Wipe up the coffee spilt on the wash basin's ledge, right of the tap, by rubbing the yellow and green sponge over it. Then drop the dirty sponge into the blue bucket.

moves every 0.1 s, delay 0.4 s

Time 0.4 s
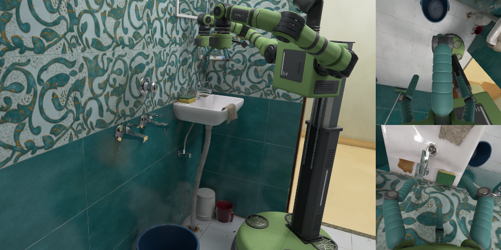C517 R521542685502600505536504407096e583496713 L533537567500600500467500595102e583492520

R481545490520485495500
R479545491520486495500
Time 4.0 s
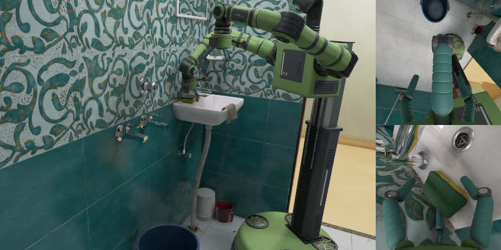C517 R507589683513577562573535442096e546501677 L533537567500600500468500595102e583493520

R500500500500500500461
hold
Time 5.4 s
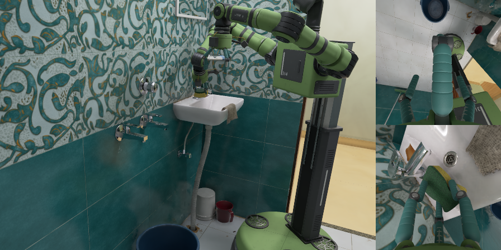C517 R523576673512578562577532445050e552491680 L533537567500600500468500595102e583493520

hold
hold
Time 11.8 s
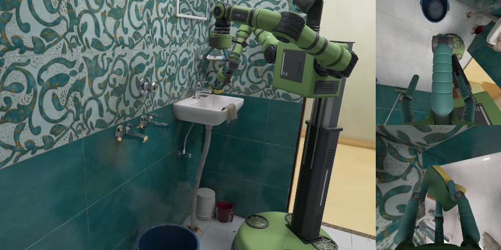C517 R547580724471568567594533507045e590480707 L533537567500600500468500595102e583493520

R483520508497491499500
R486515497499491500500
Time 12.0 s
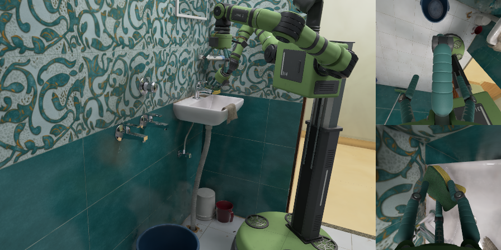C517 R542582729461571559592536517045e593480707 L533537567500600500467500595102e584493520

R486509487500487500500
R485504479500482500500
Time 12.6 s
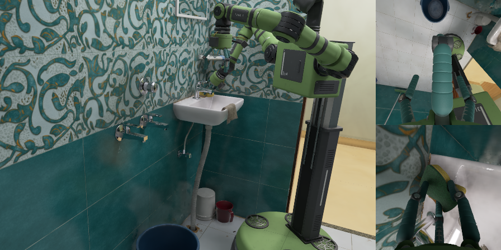C517 R533589731450575544586536536045e594485711 L533537567500600500468500595102e584493520

R506502503499504500500
R514502515499515500500
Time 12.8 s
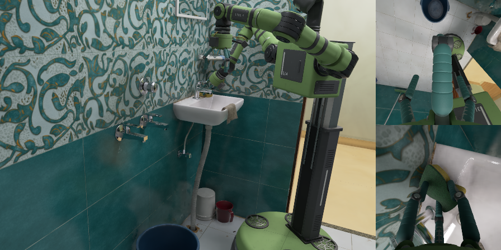C517 R530590727446575538582535546045e594485712 L533537567500600500467500595102e584493520

R517502522500520500500
R518501526500522500500
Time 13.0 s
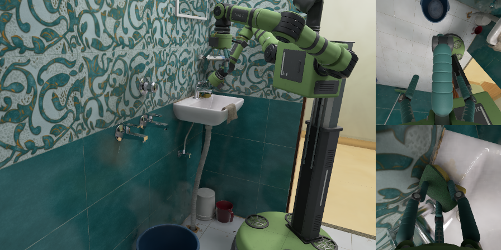C517 R528590724442575532576536554045e594486712 L533537567500600500467500595102e583493520

R516501525500519500500
R509501511500509500500
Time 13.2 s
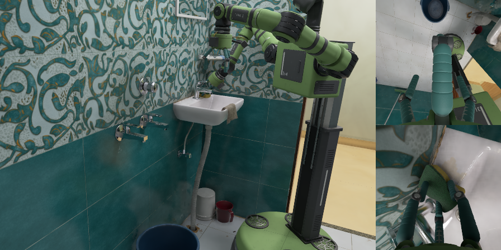C517 R529590724443575533578536552045e595486712 L533537567500600500467500595102e583493520

R501502495500496499500
R492502481501486499500
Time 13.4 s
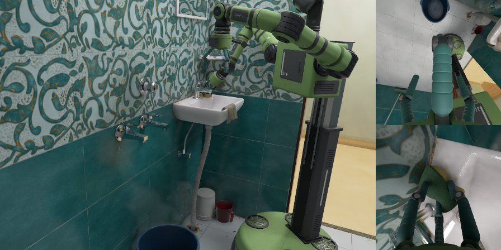C517 R531590727447575539583536543045e594486712 L533537567500600500467500595102e583493520

R487502475500481499500
R484501472500479500500
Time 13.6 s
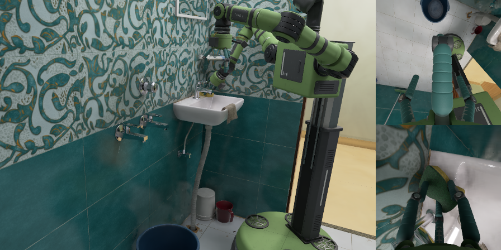C517 R534590731451575544587537534045e594485711 L533537567500600500468500595102e583493520

R484501476500481500500
R490501490500492500500
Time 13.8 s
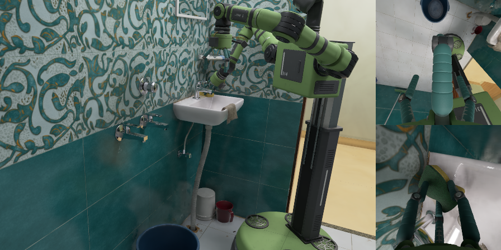C517 R534590731450575543586536536045e594485711 L533537567500600500468500595102e583493520

R498502507499504500500
R506502520499515500500
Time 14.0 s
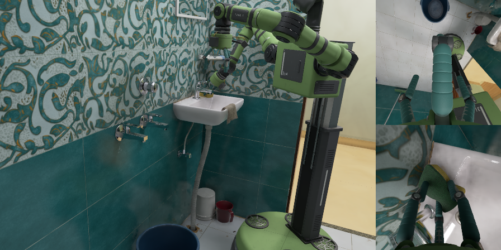C517 R532590727446575538582536546045e594485712 L533537567500600500468500595102e583493520

R512501526500520500500
R515501528500522500500
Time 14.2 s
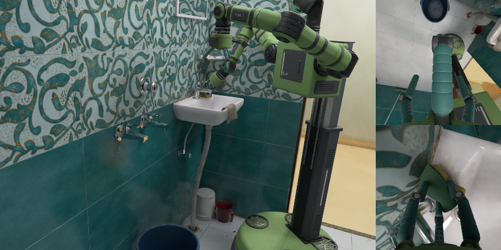C517 R529590723442575532576535554045e595486712 L533537567500600500468500595102e583493520

R516500526500521500500
R516494516500517500500
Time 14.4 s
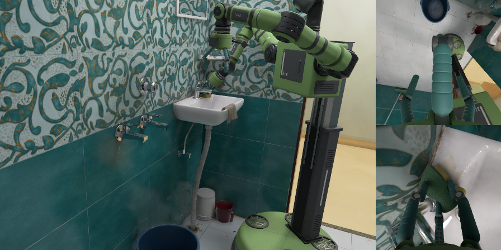C517 R529590724443575533578536552045e595486712 L533537567500600500468500595102e583493520

R518487503500513499500
R525482482499514497500
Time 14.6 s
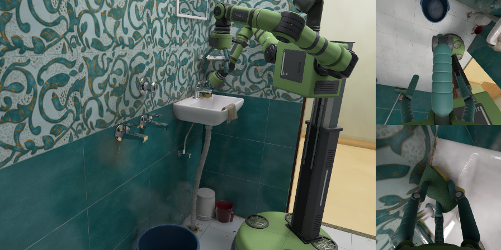C517 R531590728447575539583536543045e594485712 L533537567500600500468500595102e583493520

R533480463496517494500
R539479449493519491500
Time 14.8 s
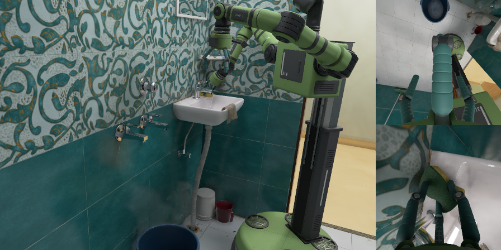C517 R533590732452576544587536533045e593485711 L533537567500600500468500595102e583493520

R540479447491518489500e502465470
R529484461492513491500e506476479
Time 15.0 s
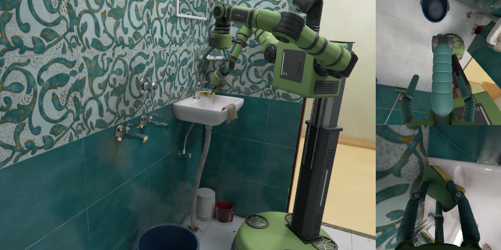C517 R536588732455576547589536527045e593483710 L533537567500600500467500595102e583493520

R517491479e506487490
hold
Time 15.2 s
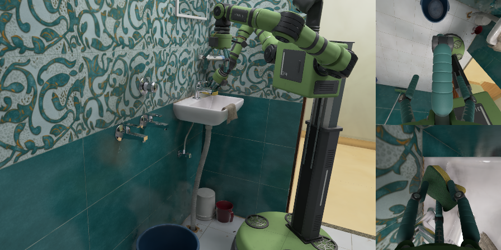C517 R541584726462578550593534517045e593479707 L533537567500600500468500595102e583493520

hold
hold
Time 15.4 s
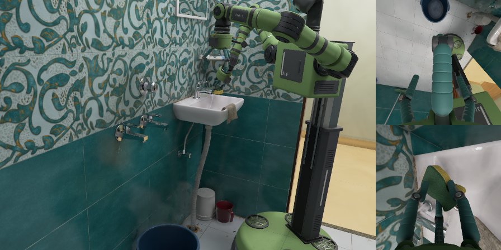C517 R548581717472583549596528506045e593473702 L533537567500600500467500595102e583493520

hold
R500500499
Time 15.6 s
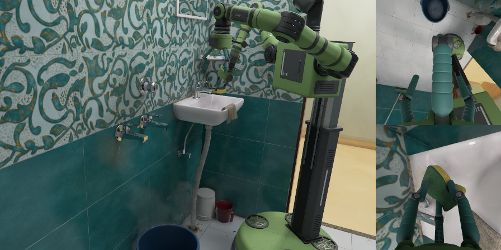C517 R550579714476585548597526502045e595470699 L533537567500600500468500595102e583493520

hold
hold
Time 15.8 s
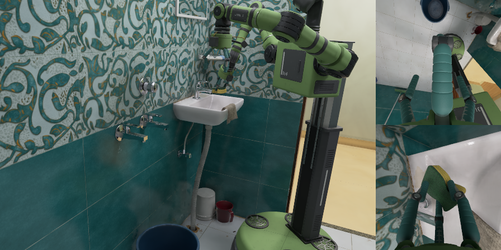C517 R551579714477585547597526501045e595469699 L533537567500600500468500595102e583492520

hold
hold
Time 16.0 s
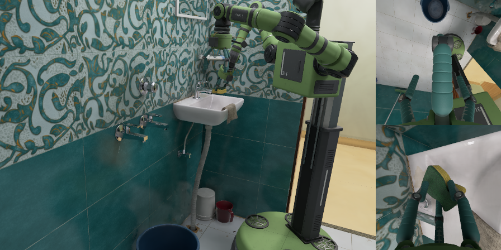C517 R551579714477585547597526501045e595469699 L533537567500600500467500595102e583492520

hold
hold
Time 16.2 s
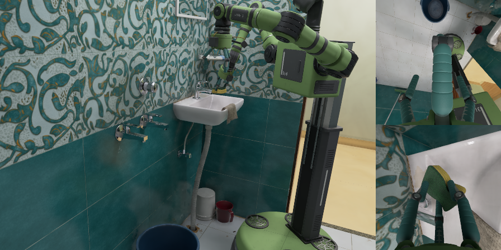C517 R551579714477585547597526501045e595469699 L533537567500600500467500595102e583492520

hold
hold
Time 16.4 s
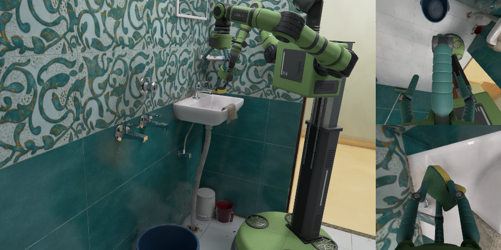C517 R551580714477585547597526501045e594469699 L533537567500600500467500595102e583492520

hold
hold
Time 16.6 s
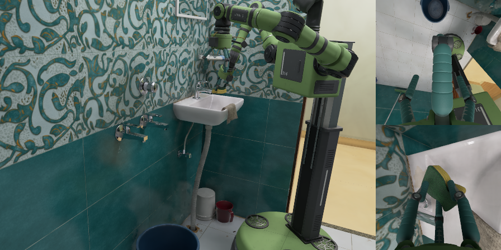C517 R551580714477585547597526501045e594469699 L533537567500600500467500595102e583492520

hold
hold
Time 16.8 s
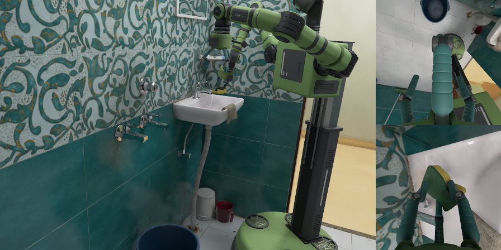C517 R551580714477585547597526501045e594469699 L533537567500600500467500595102e583492520

hold
hold
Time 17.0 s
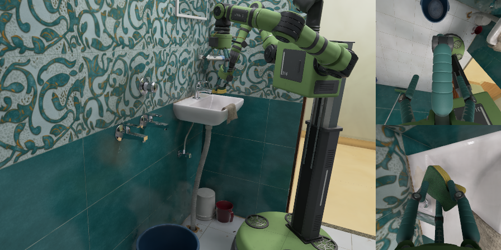C517 R551580714477585547597526501045e594469699 L533537567500600500467500595102e583492520

hold
hold
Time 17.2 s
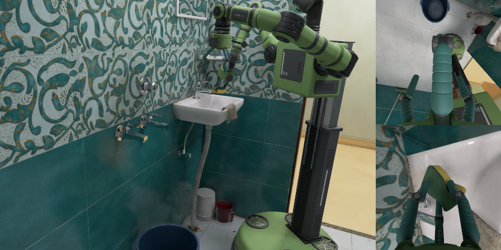C517 R551580714477585547597526501045e595469699 L533537567500600500468500595102e583492520

hold
hold
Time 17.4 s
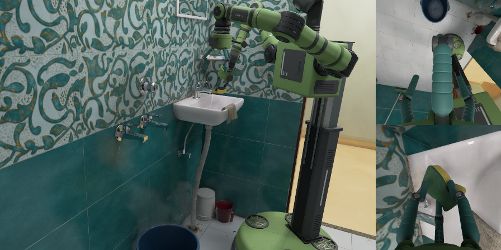C517 R551580714477585547597526501045e595469699 L533537567500600500468500595102e583492520

hold
hold
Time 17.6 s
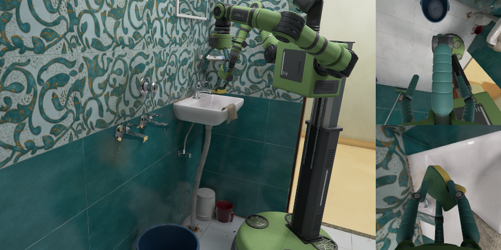C517 R551580714477585547597526501045e595469699 L533537567500600500468500595102e583492520

hold
hold
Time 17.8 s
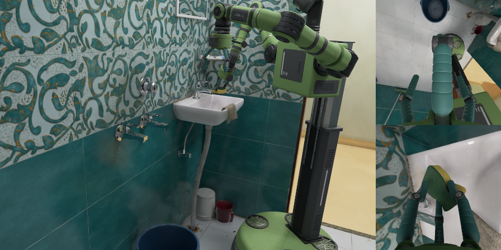C517 R551580714477585547597526501045e595469699 L533537567500600500468500595102e583492520

hold
hold
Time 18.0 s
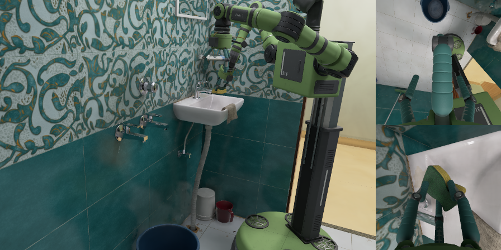C517 R551580714477585547597526501045e595469699 L533537567500600500468500595102e583492520

hold
hold
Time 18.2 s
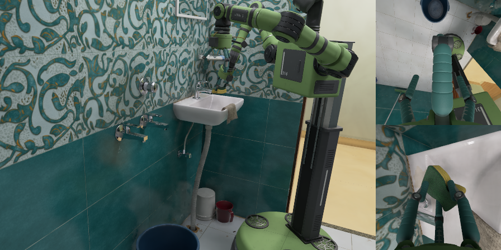C517 R551580714477585547597526501045e595469699 L533537567500600500468500595102e583492520

hold
hold
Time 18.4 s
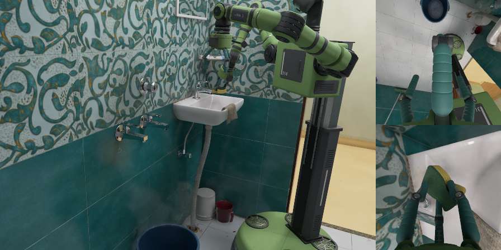C517 R551580714477585547597526501045e595469699 L533537567500600500468500595102e583492520

hold
hold
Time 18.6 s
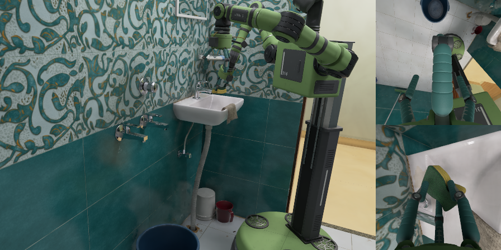C517 R551580714477585547597526501045e595469699 L533537567500600500468500595102e583492520

hold
hold
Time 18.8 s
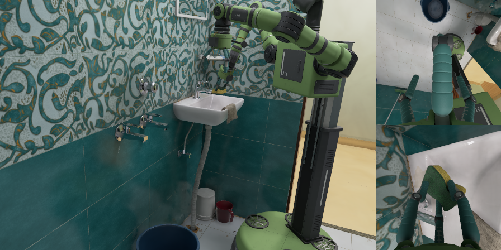C517 R551580714477585547597526501045e595469699 L533537567500600500468500595102e583492520

hold
hold
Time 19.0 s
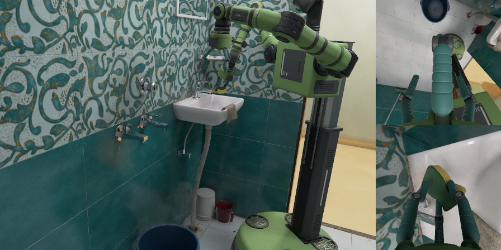C517 R551580714477585547597526501045e595469699 L533537567500600500468500595102e583492520

hold
hold
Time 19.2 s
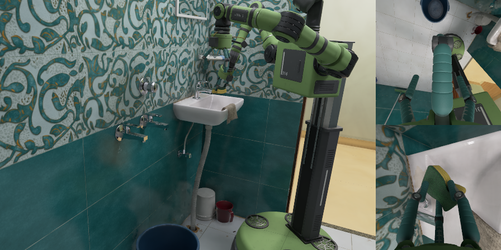C517 R551580714477585547597526501045e595469699 L533537567500600500468500595102e583492520

hold
hold
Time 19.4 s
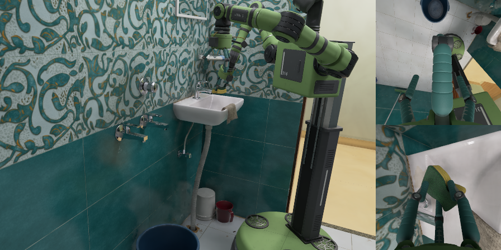C517 R551580714477585547597526501045e595469699 L533537567500600500468500595102e583492520

hold
hold
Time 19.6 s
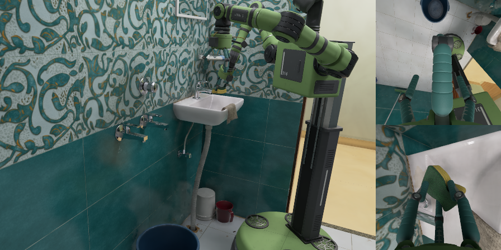C517 R551580714477585547597526501045e595469699 L533537567500600500468500595102e583492520

hold
hold
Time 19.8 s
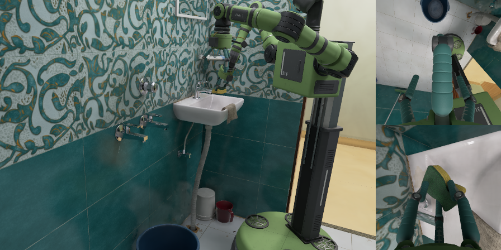C517 R551580714477585547597526501045e595469699 L533537567500600500468500595102e583492520

hold
hold
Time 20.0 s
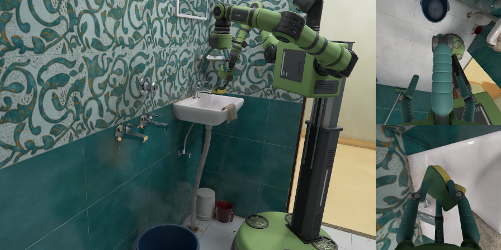C517 R551580714477585547597526501045e595469699 L533537567500600500468500595102e583492520

hold
hold
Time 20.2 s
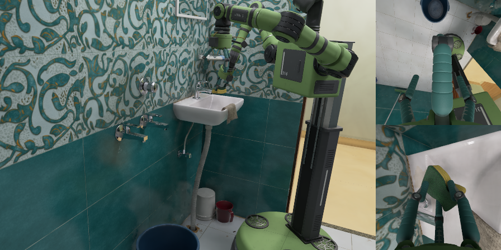C517 R551580714477585547597526501045e595469699 L533537567500600500468500595102e583492520

hold
hold
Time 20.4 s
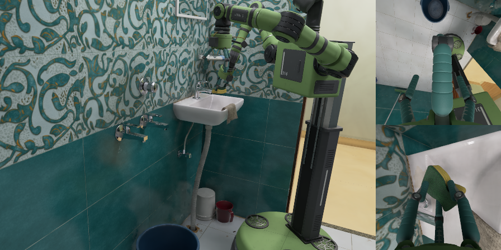C517 R551580714477585547597526501045e595469699 L533537567500600500468500595102e583492520

hold
hold
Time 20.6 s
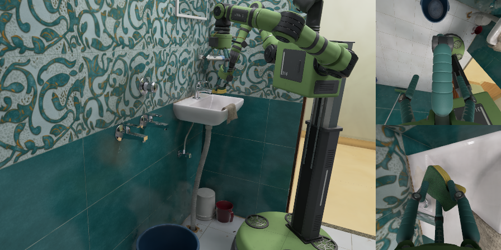C517 R551580714477585547597526501045e595469699 L533537567500600500468500595102e583492520

hold
hold
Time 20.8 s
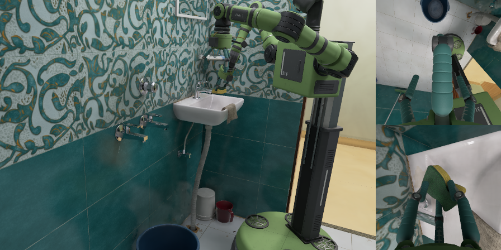C517 R551580714477585547597526501045e595469699 L533537567500600500468500595102e583492520

hold
hold
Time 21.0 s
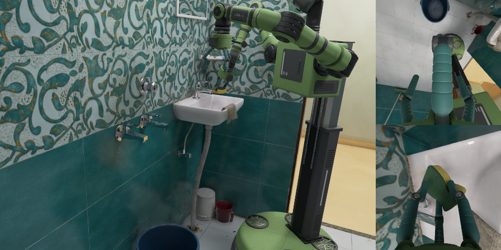C517 R551580714477585547597526501045e595469699 L533537567500600500468500595102e583492520

hold
hold
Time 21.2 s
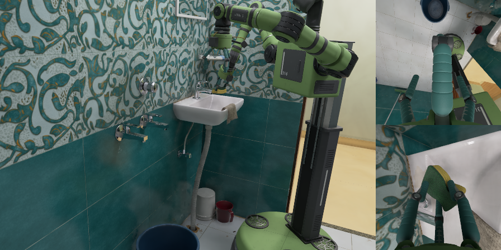C517 R551580714477585547597526501045e595469699 L533537567500600500468500595102e583492520

hold
hold
